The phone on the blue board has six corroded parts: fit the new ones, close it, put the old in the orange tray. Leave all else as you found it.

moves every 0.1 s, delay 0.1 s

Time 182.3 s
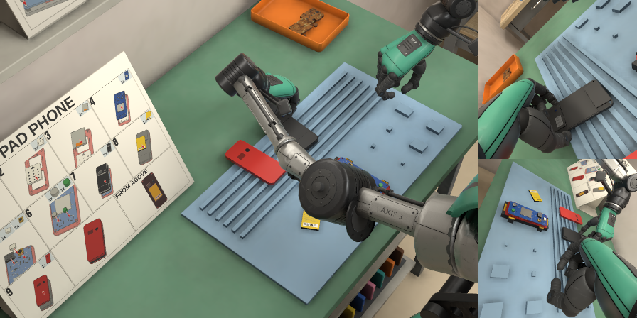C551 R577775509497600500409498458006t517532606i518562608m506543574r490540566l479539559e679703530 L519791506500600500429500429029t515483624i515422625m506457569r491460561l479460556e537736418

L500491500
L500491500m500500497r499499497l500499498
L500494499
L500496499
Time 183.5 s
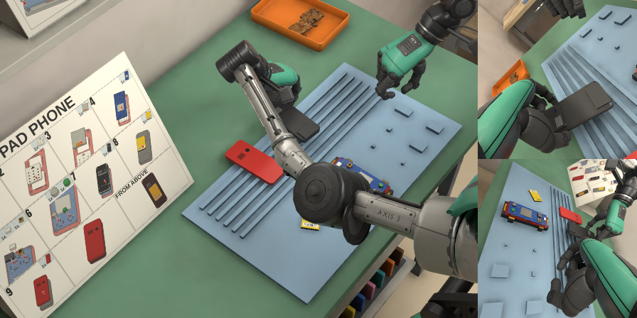C551 R577775510497600500409498458006t517532606i518562608m506543574r490540566l479539559e679703530 L521781504500600500430500429030t514483624i515422625m506455563r490457555l478458551e533738411

L535492461499497499500
L539497456499497498500
L540499457499497498500
L538501459498497498500
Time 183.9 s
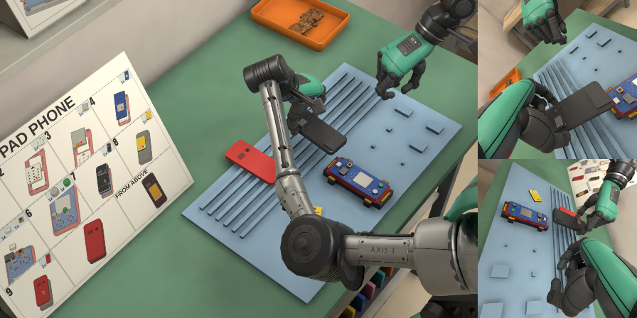C551 R577775509497600500409498458006t517532606i518562608m506543574r490540566l479539559e679703530 L535778489500600499433499426030t514483624i515422625m506455563r490457555l478458551e530748391

L535504462498497498500
L529509468
L523514475499498498500
L514517485499499499500
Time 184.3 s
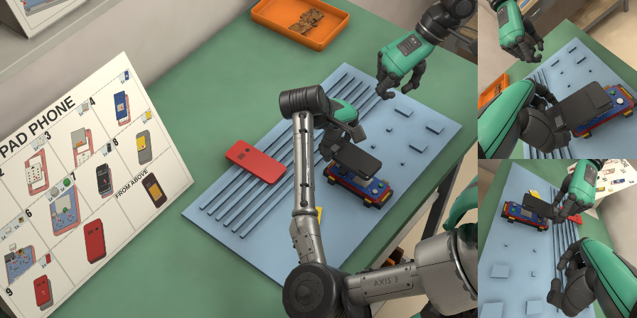C551 R577775509497600500409498458006t517532606i518562608m506543574r490540566l479539559e679703530 L548780475501600498436499423030t514483624i515422625m506455563r490457555l478458551e531753378

L505517494
L501510500
hold
hold
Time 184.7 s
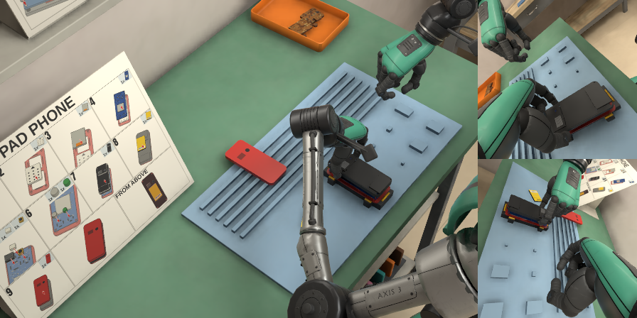C551 R577775509497600500409498458006t517532606i518562608m506543574r490540566l479539559e679703530 L550785473502600497436499423030t514483624i515422625m506455563r490457555l478458551e533754376

hold
L500504499499499499500
L500508500
L500510500
L500508500t502487498i502513498
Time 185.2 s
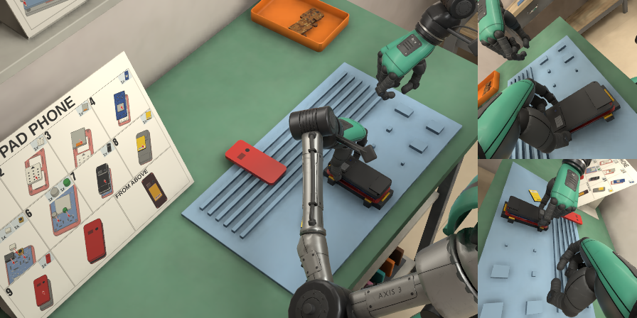C551 R577775509497600500409498458006t517532606i518562608m506543574r490540566l479539559e679703530 L550787472503600496437499422030t514483624i515422625m506455563r490457555l478458551e533755376

L500505499t501495500i501505500
Lt500501500i500499500
Li499499500
Lt500502500i500498500
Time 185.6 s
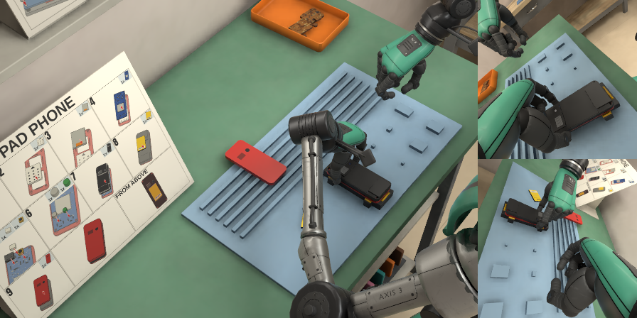C551 R577775509497600500409498458006t517532606i518562608m506543574r490540566l479539559e679703530 L550789472503600497437499422032t514485624i515420625m506455563r490457555l478458551e533755375

Lt500502500i500498500
L500500500t500507500i500495500m500501502r500501501l500501501
Li500495500m500501505r500501502
Lt501505500m500500506r500501505l501502505
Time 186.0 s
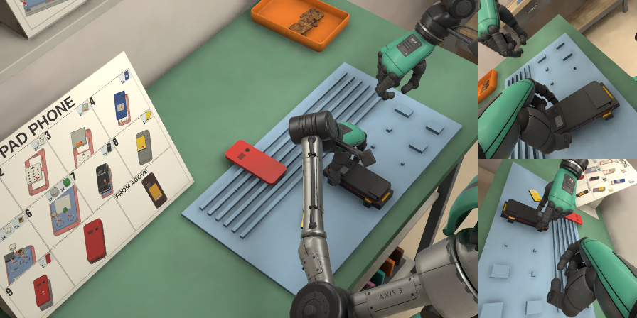C551 R577775509497600500409498458006t517532606i518562608m506543574r490540566l479539559e679703530 L550789472503600496437499422038t514489624i515416625m506455564r490457556l478459551e533755375

Lm500500506r500501504l501501504
Lm500500506r500502507l501502504
Lm500501505l500500504
Lr500501505l500500504
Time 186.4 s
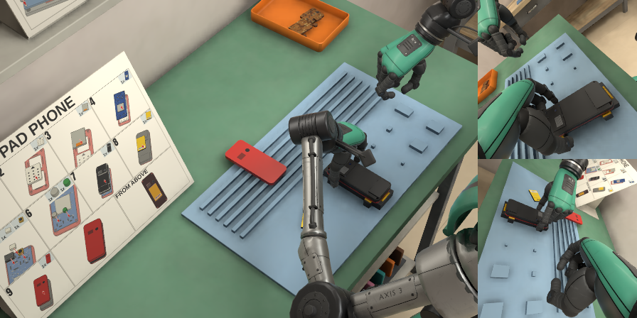C551 R577775509497600500409498458006t517532606i518562608m506543574r490540566l479539559e679703530 L550789472503600496437499422043t515493624i515414625m506456572r490460563l479461556e533755375

Lr500500502l500500502
Lm500500501l500500501
hold
L500497500
L500491500
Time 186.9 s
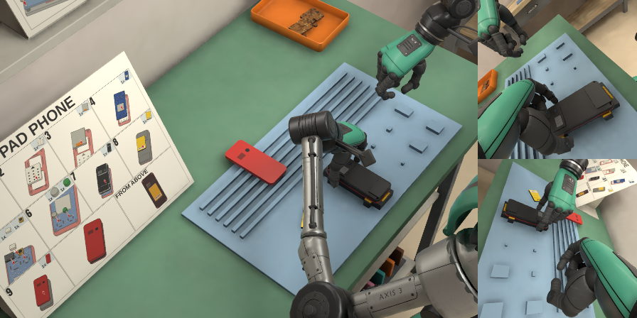C551 R577775509497600500409498458006t517532606i518562608m506543574r490540566l479539559e679703530 L550789472503600496437499422042t515493624i515414625m506456574r490460566l478461559e533755375

L501487499t500495500i500506500
L503488498t500489500i500511500
L504493497500500501500t500488500i500512500
L505497496t500490500i500512500
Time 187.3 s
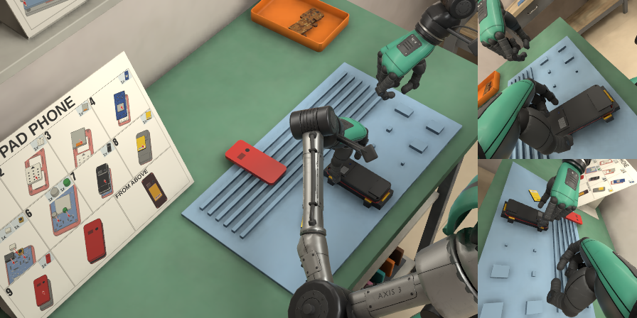C551 R577775509497600500409498458006t517532606i518562608m506543574r490540566l479539559e679703530 L551785472503600497437499422032t515486624i515422625m506456574r490460566l478461559e533754375

L505499495501500501500t500491500i500505500
L505500495501500501500t500493500i500505500
L505499495t500501500m500500499
L506499496501500501500t500501500i500505500m500500498r500500499l501500499
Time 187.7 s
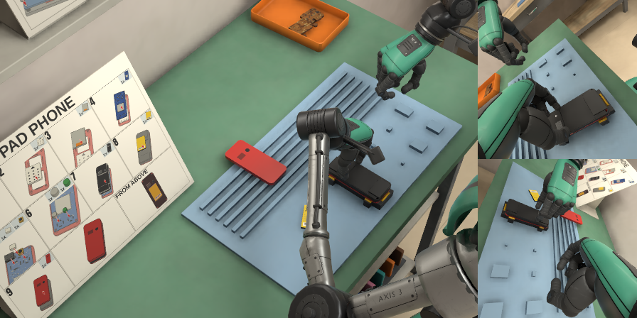C551 R577775509497600500409498458006t517532606i518562608m506543574r490540566l479539559e679703530 L553785470501600498437499422017t515475624i515430626m506456574r490460566l478461559e533754373

L506499496501500501500t500501500i500501500m499500500r500500501l501500500
L506500496t500497500i500502500m499500500r500500499
L505500496500500501500t500498500i499500500m500500501r500500501l500500501
L504500496t500498499i500502499
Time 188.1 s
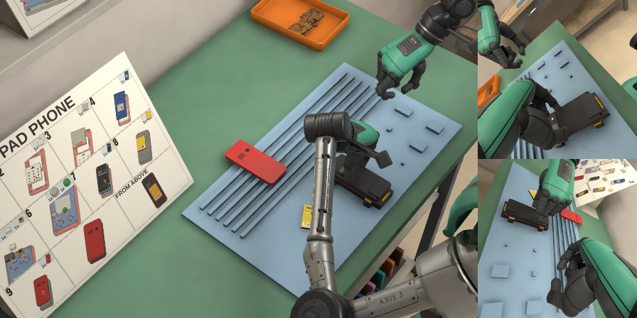C551 R577775509497600500409498458006t517532606i518562608m506543574r490540566l479539559e679703530 L555785469500600499437499422016t515476624i515433626m506456573r490460565l479461559e533754371

L502499498500500501500t500498500i499500500
L501500499
Li500499500
hold
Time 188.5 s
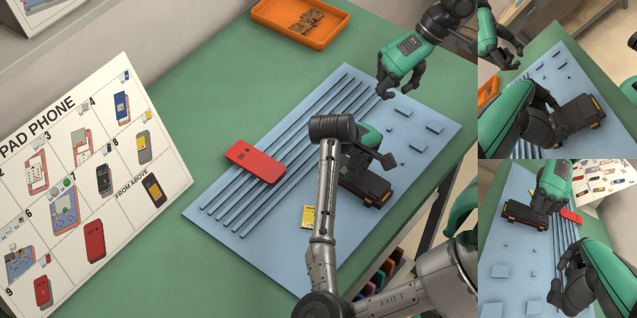C551 R577775509497600500409498458006t517532606i518562608m506543574r490540566l479539559e679703530 L556785468498600499437498422014t515474624i515433625m506457574r490460566l479461560e533754371

Lt500496500i501504500
Lt500498500i500503500r500500499l500500499
Lt500498500i500501500r499500500l500500499
Lt500498499i500502499
L500501500m500500499r500500499
L500503500t500499500i500501500m500500501r500499500
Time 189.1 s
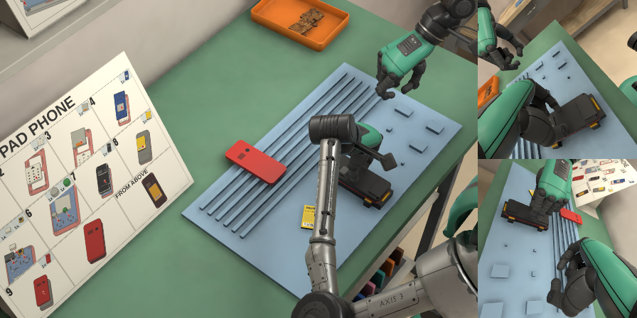C551 R577775509497600500409498458006t517532606i518562608m506543574r490540566l479539559e679703530 L556785468498600498437498422009t515470624i516436625m506456574r490460566l479461559e533754371

L500506500m500500499r500500499
L500507500m500500499r500500499l500500499
L500508499t500499500m500500498r500500498
L500511499i499500500
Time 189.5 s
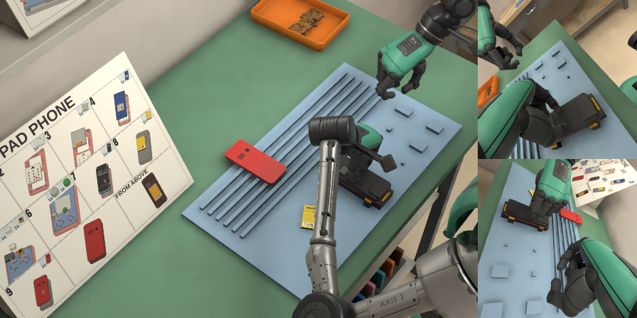C551 R577775509497600500409498458006t517532606i518562608m506543574r490540566l479539559e679703530 L556786468499600499437498422008t515470624i516438625m506456573r490460565l478461558e533755371

L499512499m500500499l501500499
hold
hold
L499505499t500499500i500499501
R498500500t500497500i500503500 L499499499t500501500i500496501m500500501r500500501l500500501
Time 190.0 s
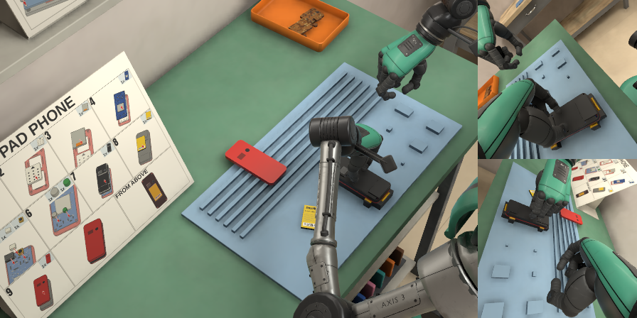C551 R577775509497600500409498458006t517532606i518562608m506543574r490540566l479539559e679703530 L556786468498600499437498422009t515471624i515438624m506456572r490460564l479461557e533755371

R495500495500501500500t500492501i499508500 L499492499t500505500i500494501m500500502r500500502l500500502
R491500489500503500500t499489501i498512500 L499483498t500506500i500493500
R486501480500506500500t499490501i499509500 L495474495501498500500m500500502
R480501474500508500500t499495500e471490505 L488470490501496500500r500500501
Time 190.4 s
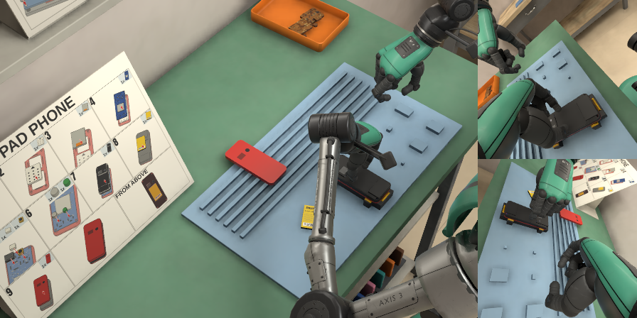C551 R574775507497600500408498460020t517523607i517572608m506543574r490540566l479539559e675702531 L556782468498600499437498422016t515475624i516432625m507456574r490460565l479461559e532753371

R474502466501510499500t500498499e462488506 L475475480500491500500
R470501462501512500500 L463481471500486500500
R468503457500513500500 L456488464500483500500
R467501457500513501500 L455490463500483500500
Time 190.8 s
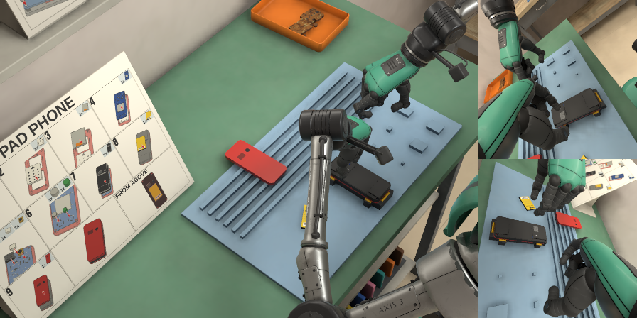C551 R564776492498600500404499473025t517519606i517574608m506543574r490540566l479539559e658699532 L545772459498600499449499414018t515476624i516431625m507456575r490460566l479461559e530747358

R467502457500513500500 L456493463500484499500e501472452
R468502458500514501500 L456493464500483499500
R467502457500514501500 L455493464500483500500
R467502457500513501500e444511481 L455493463499483500500
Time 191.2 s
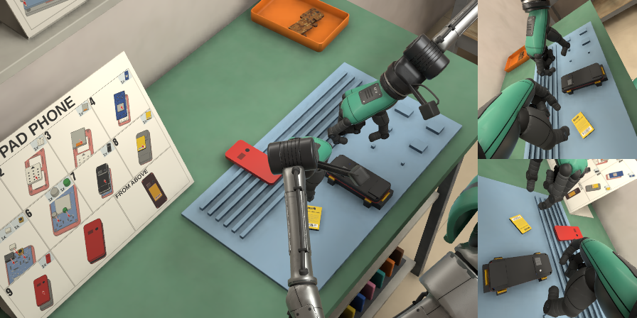C551 R552777475499600500400499491025t517519606i517574608m506543574r490540566l479539559e636703529 L527769444499600500471500404018t515476624i516431625m507456575r490460566l479461559e531736339

R467503457500512500500e443510475 L455493463500483500500
R468504457500512500500e446511471 L455493463500483500500
R470510458500512501500e450517467 L456494463500483500500
R472514462500512501500e457517466 L457492464500484500500
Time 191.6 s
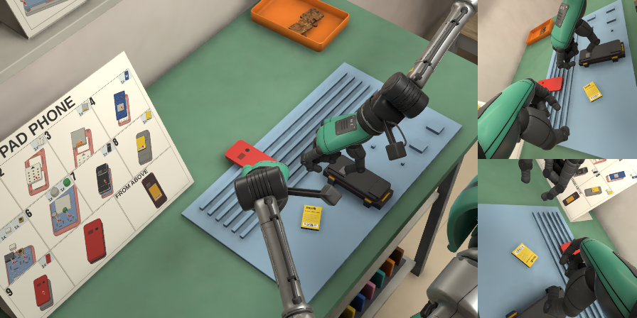C551 R539779457500600499400500508025t517519606i517574608m506543574r490540566l479539559e615708518 L510766429499600500494500400018t515476624i516431625m507456575r490460566l479461559e534717325

R481523474500508501500e471517474 L462493468500486500500
R491528487 L468494473500487500500
R498526497500501501500 L476496481500490501500
R500518500 L484496487499493501500
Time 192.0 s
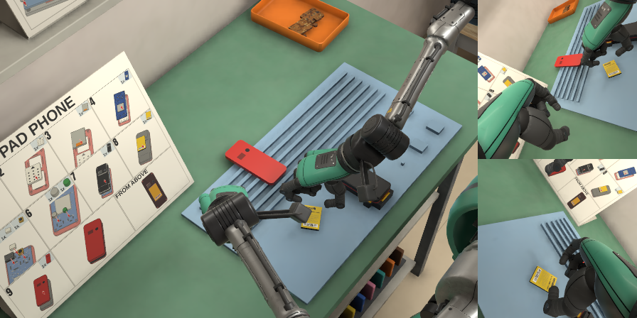C551 R532788447499600499401499517025t517519606i517574608m506543574r490540566l479539559e606715510 L495764417500600500513500401018t515476624i516431625m507456575r490460566l479461559e537696322

R500510501 L492498493
hold
hold
hold
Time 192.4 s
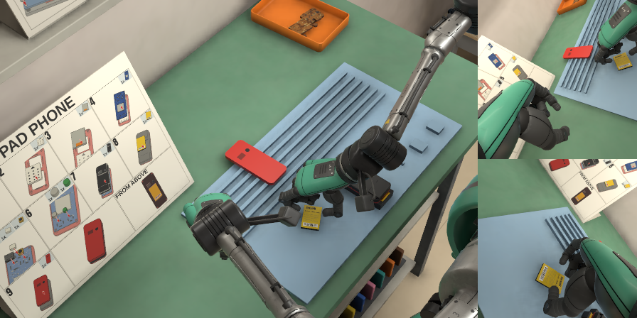C551 R532792447499600499402499517025t517519606i517574608m506543574r490540566l479539559e606717509 L492763414499600499517500401018t515476624i516431625m507456575r490460566l479461559e538695322

hold
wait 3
R501499501
hold
hold
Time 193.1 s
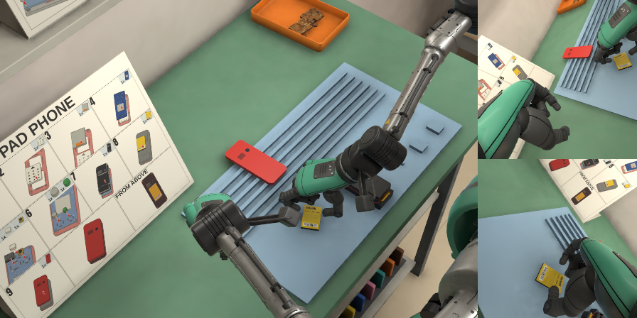C551 R532791448499600499402499517025t517519606i517574608m506543574r490540566l479539559e607716510 L492763414499600499517500401018t515476624i516431625m507456575r490460566l479461559e538695322

R500500500
hold
R500503499
R500508498
R500511497
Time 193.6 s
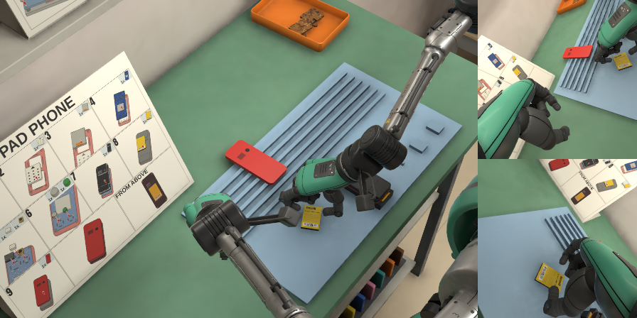C551 R532792447499600499402499517025t517519606i517574608m506543574r490540566l479539559e606717509 L492763414499600499517500401018t515476624i516431625m507456575r490460566l479461559e538695322

R500512498
R500509499
hold
hold
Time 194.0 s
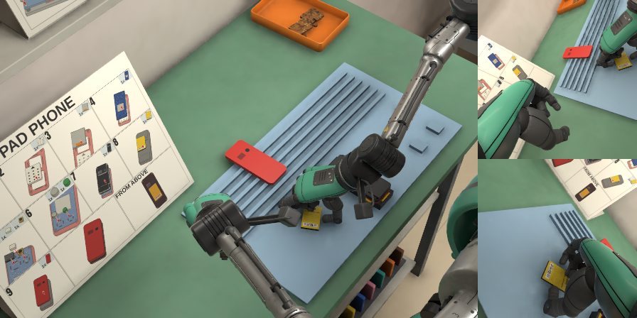C551 R532796447499600499402499517025t517519606i517574608m506543574r490540566l479539559e606720508 L492763414499600499517500401018t515476624i516431625m507456575r490460566l479461559e538695322

Rt500502500i500497500
Rt500504500i500495500
hold
Ri500495500
Rt501503500i501495500
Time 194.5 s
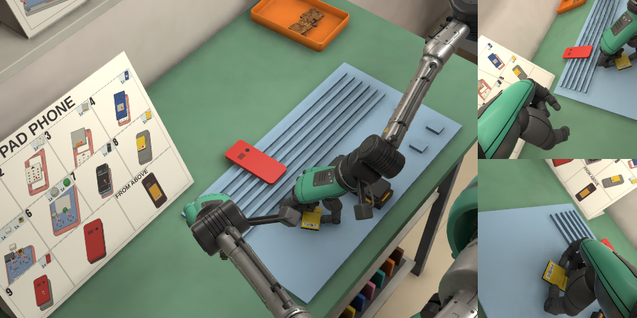C551 R532796447499600499402499517019t517523606i517570608m506543574r490540566l479539559e606720508 L492763414499600499517500401018t515476624i516431625m507456575r490460566l479461559e538695322

Rt500498500i500499500
Rt500501499i500498498m500500499r500501499l500500499
R501500500500500499500m500500497r500500497l500500497
Rt500504499i500497499
R500497500m500500497r500500497
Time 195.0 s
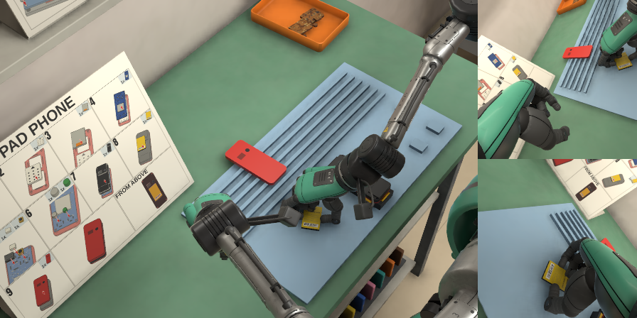C551 R532796447499600499402500517018t517523606i517568607m506543572r490540564l479539557e606720508 L492763414499600499517500401018t515476624i516431625m507456575r490460566l479461559e538695322

R500494500m500500497r500500497l501501498
R500492500m500500497l501501498
R500492500m500500497r500501498l500501498
hold
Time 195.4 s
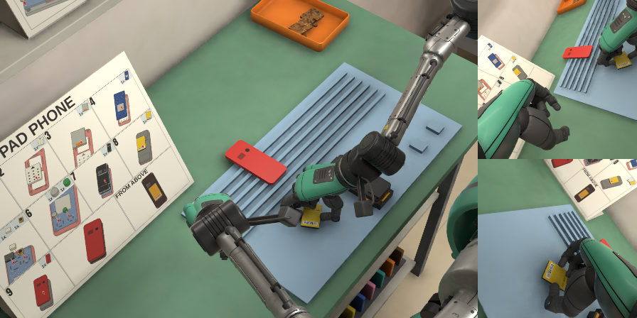C551 R532794447499600499402500517017t517524606i517569608m506543568r490540561l479540555e606718509 L492763414499600499517500401018t515476624i516431625m507456575r490460566l479461559e538695322

hold
Rt500501499m500501499r500501499l500500499
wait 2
R500492500e499494500 L502501508501503500500t500507500i499493500
R501485500e500489502 L503502515501506500500t500512500i499488500
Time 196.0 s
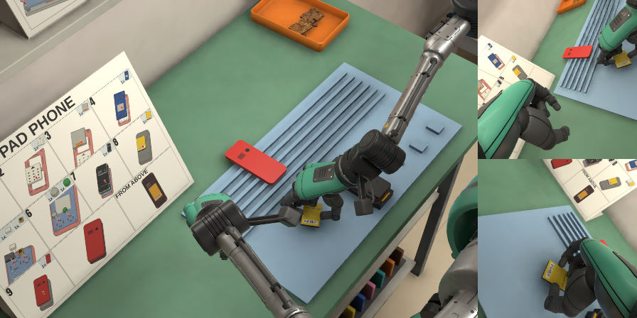C551 R532793447500600499402500517018t517524606i517569608m506544566r490541559l478541553e606718509 L492763415499600500516500401020t515477624i515429625m507456575r490460566l479461559e537696322

R503479503500497500500e505485507 L504504522500508500500t500517500i500483500e489572509
R506479505500493500500e509484512 L503505526500509500500e491582519
R510480509500487500500 L505506535500512500500e488575534
R517486513500479500500 L507507545500516500500
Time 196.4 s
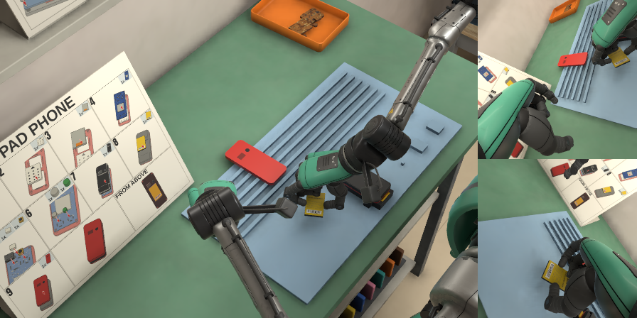C551 R534785448499600499400499508018t517524606i517569608m506544566r490541559l478541553e609711513 L493765425500600500503500400044t515493624i515413625m507456575r490460566l479461559e533725329

R523492518500473500500 L509507554500519500500
R526498520500470499500 L510508557500520500500
R526500520500470499500 L510508557500520501500
R525500518499470499500e527476515 L509508556500519501500
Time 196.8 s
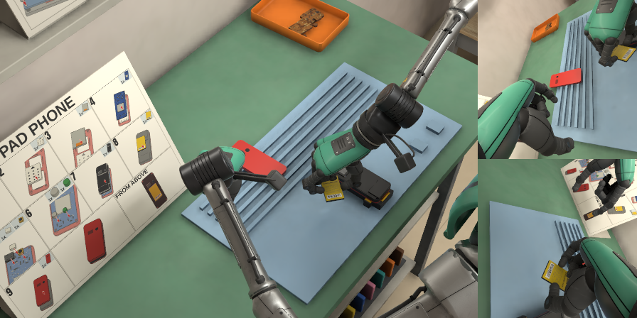C551 R543783456499600500405499470018t517524606i517569608m506544566r490541559l478541553e622705522 L497769447500600500477500403045t515494624i515412625m507456575r490460566l479461559e527740353

R525500517499471499500e522473510 L509508554501519501500
R524500517499472499500e518473506 L508509553501519500500
R522500517499474500500 L508510552501519500500
R519502515499477500500 L509512552500519500500
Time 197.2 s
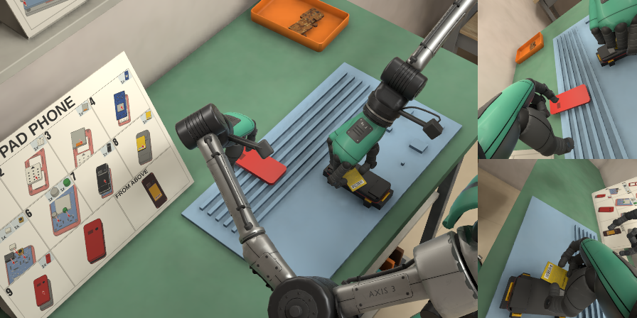C551 R552783463498600500423499437018t517524606i517568608m506544566r490541559l478541553e630696526 L500772469500600500452500412045t515494624i515412625m507456575r490460566l479461559e524742378

R516505511499481500500 L508517547500517501500
R511509506499487500500 L506522535501512501500
R505510503 L503525521501507501500
R501506500500498499500 L500522508
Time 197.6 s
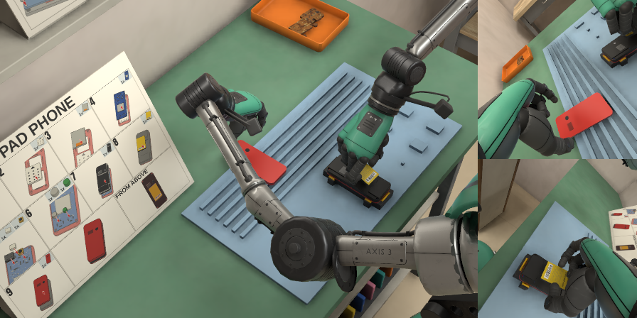C551 R557786467497600499436497424018t517524606i517569608m506544566r490541559l478541553e635701528 L502781484500600500436500423045t515494624i515412625m507456575r490460566l479461559e527739397

R500501499 L499515501
L499508498
hold
hold
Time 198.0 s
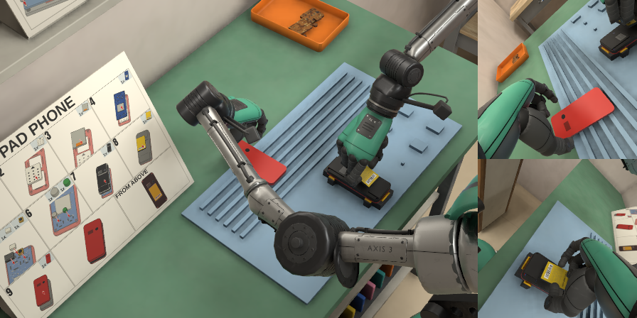C551 R557786467498600499436498423018t517524606i517569608m506544566r490541559l478541553e635702528 L502785484500600500436500423045t515494624i515412625m507456575r490460566l479461559e528740398

R500502500
R500505499501499501500e497499499
R500506499e495500498
R500505499e497501499
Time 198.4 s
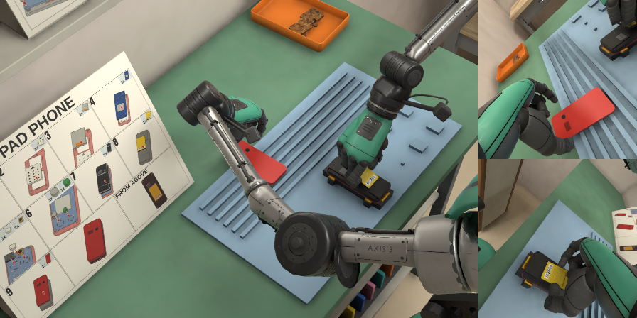C551 R557788466498600500437498423018t517524606i517569608m506544566r490541559l478541553e634702528 L502785484500600501436500423045t515494624i515412625m507456575r490460566l479461559e528740398

R499503500t500501500i500499500e499502500
R500501500t500499500i500501500e498501499
Rt500498500i500502500
Rt500497500i500503500
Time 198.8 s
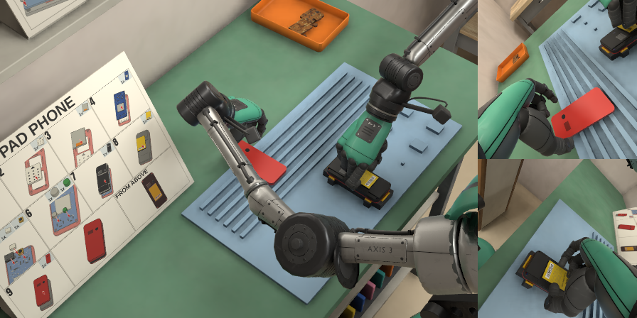C551 R557788466498600500437498423019t517523606i517569608m506544566r490541559l478541553e633702528 L502785484500600501436500423045t515494624i515412625m507456575r490460566l479461559e528740398

Rt500497500i500503500
Rt499497500i499504500m500500503r500500502l500500502
Rm500499505
Rm500500505
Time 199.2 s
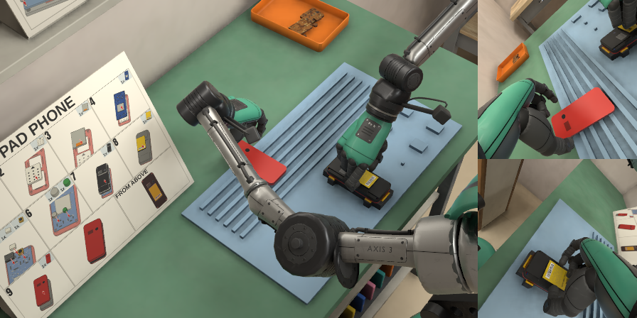C551 R557789466498600500437498423025t517519606i516574608m506544569r490541561l478540555e633702528 L502785484500600501436500423045t515494624i515412625m507456575r490460566l479461559e528740398

Rm500500504r500500502l500500502
Rm500500503
Rr500500502
Rr500500502l500500502
Rr500500502
hold
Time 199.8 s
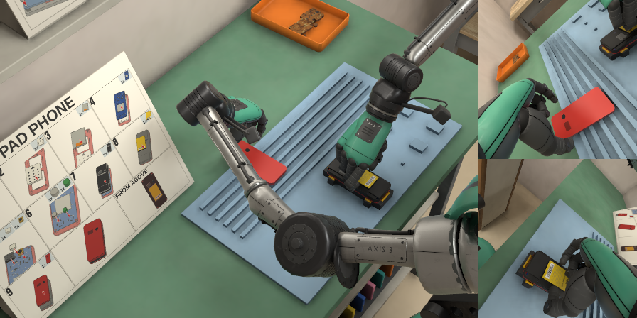C551 R557789466498600500437498423025t516519606i516574608m506544574r490541565l478540558e633702528 L502785484500600501436500423045t515494624i515412625m507456575r490460566l479461559e528740398

Rr500499501l501499501
R499498500t501504500i501495500r500499501l501499501
R498495501r500499501l501499501
R497494502t501509500i501495500
Rt500508500i500495500
Rt500502500i500495500
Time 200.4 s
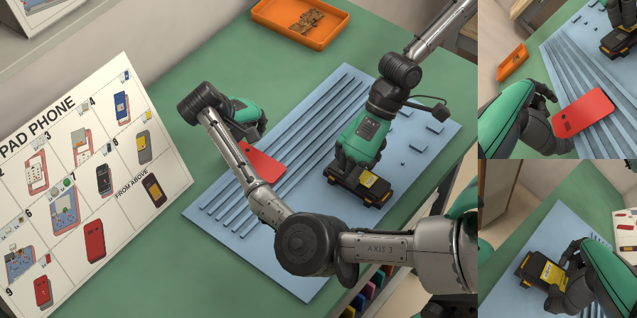C551 R556787467497600500437498423016t517525606i517569608m506544574r490540566l479539559e634702528 L502785484500600501436500423045t515494624i515412625m507456575r490460566l479461559e528740398

Rt500499500i501495500
Rt500499500i500497500
Rt500502500
Rt500500499i500499500
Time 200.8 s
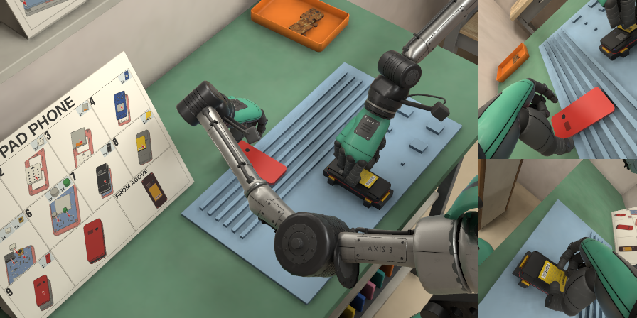C551 R556787467498600500437498423011t517528607i518564608m506544574r490540566l479539560e634702528 L502785484500600501436500423045t515494624i515412625m507456575r490460566l479461559e528740398

Rt500500499i500499499m500500499r500500499l500500499
R500501500t500501500m500500501r499500500l501500500
R500505500m500500499r500500499l500500499
R500508500m500500499r500500499l500500499
R500509499m500500498r500501498
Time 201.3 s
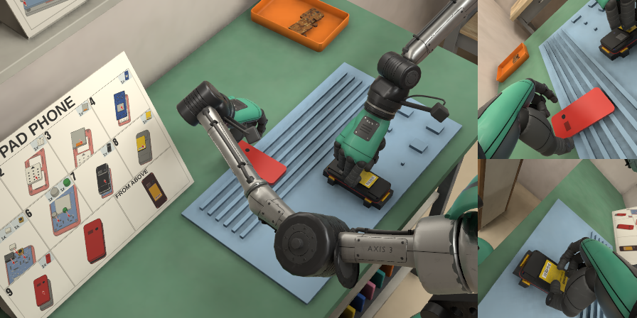C551 R556788467497600500437498423009t517529606i518563606m506544573r490540565l479539559e633702528 L502785484500600501436500423045t515494624i515412625m507456575r490460566l479461559e528740398

R501509500t501501500i500501501m500500501r500500501l500500501
Ri500501501m500500501r500500501l500500501
Rt500500501m499500500r499500500l501500500
Rm500500499r500500499
Rm500500498r500500498l500500498
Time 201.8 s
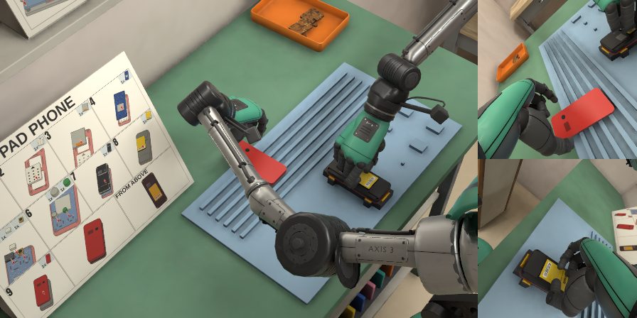C551 R555789467497600500436498423008t518530605i518563606m506543573r490540565l479539559e633703528 L502785484500600501436500423045t515494624i515412625m507456575r490460566l479461559e528740398

R501506500l500500499 L500501501
R501502500t500498502i499502502m500500499r500501500 L499505501500499500500
R501496500t500496502i499504502m500500502r500500502l500500501 L498509500500498500500
R501489500t500494503i499506502l500500502 L498512500500498500500
R501482501500501500500t499495501i499506501m500500502e505489501 L499512500
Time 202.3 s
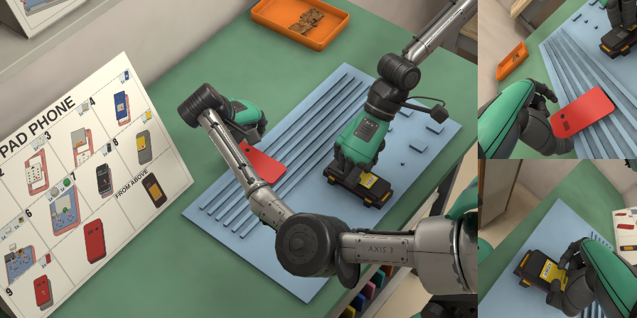C551 R556788467498600500437498423012t517528606i517565607m506543572r490540565l478539558e634702528 L502787484500600501437500422045t515494624i515412625m507456575r490460566l479461559e528741397

R506479510500504500500m500500501r500500501e515487504 L501510500
R511480522500507500500t500499499i500501500e527489507 L501509499
R518485534499510500500e540491509
R522489542499512500500
